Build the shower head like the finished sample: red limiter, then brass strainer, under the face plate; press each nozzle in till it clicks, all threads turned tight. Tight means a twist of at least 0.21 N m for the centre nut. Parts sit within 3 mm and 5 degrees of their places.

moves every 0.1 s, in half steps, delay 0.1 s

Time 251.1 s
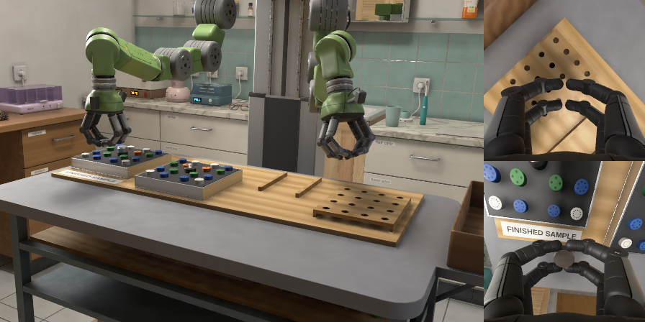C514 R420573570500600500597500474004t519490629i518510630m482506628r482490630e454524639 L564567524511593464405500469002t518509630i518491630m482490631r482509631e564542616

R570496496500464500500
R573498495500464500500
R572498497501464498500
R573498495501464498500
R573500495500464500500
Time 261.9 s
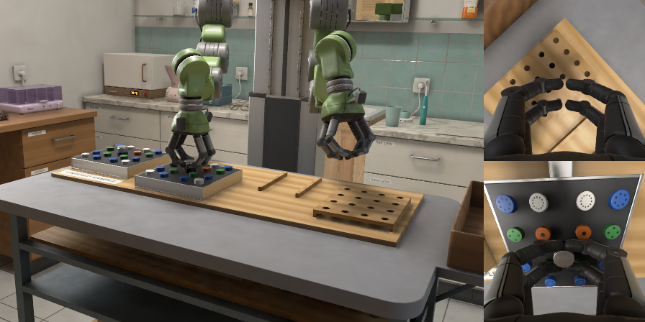C514 R472584565500600500577500436001t519491628i518508629m482508629r482490630e477538640 L564567524511593464405500470002t518509630i518491630m482490631r482509631e564543616

R499496502500612500500
R499496502498610499500i500490495m500491495
R499496502498610499500t500503498i500493495m500493496r500510495
R499496502500590500500t500502499i500494496m500495497r500508496
R501496502500554500500t500497500i500501498m500501499r500502498
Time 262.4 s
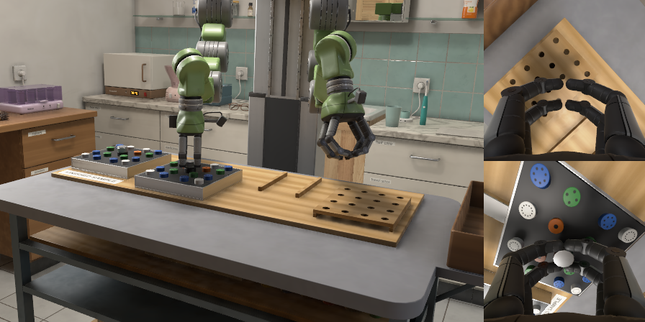C514 R472584565500600500488500401000t518492629i518508630m482507630r482490631e477540639 L564567524511593464405500470002t518509630i518491630m482490631r482509631e564543616

R501496502501522498500t500492502i500508500m500509500r500494499
Rt500491501i500510501m500511501r500491500
Rt500491502i500510502m500511501r500491501e499490502
Rt500496501i500505501m500506501r500493501
R499500504t500499500i500502500m500502500r500498500
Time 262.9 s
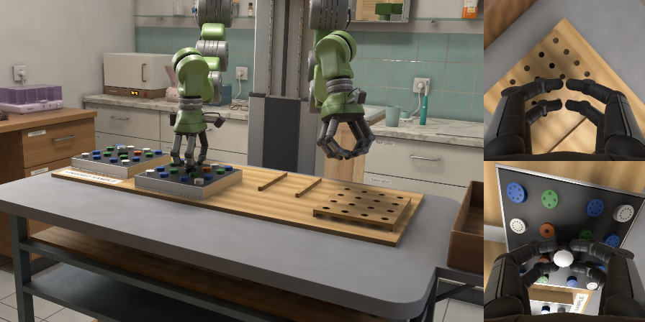C514 R472584564500600500472500404018t518482631i518517631m482517631r482483630e477540639 L564567524511593464405500470002t518509630i518491630m482490631r482509631e564543616

hold
Rm500499500r500501500
Rr500501500
R497498503
hold
hold
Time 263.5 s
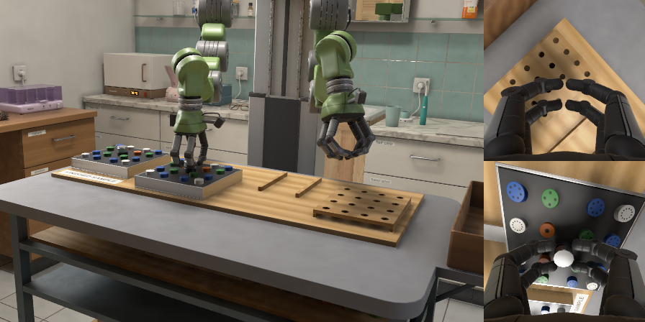C514 R472584565500600501472501404021t518481631i518518631m482519631r482481631e476540639 L564567524511593464405500470002t518509630i518491630m482490631r482509631e564543616

hold
R499500504
R501500504498492501500
R501500504498456499500
R501500504500414500500
R499498504500394500500
R499498502500390500500
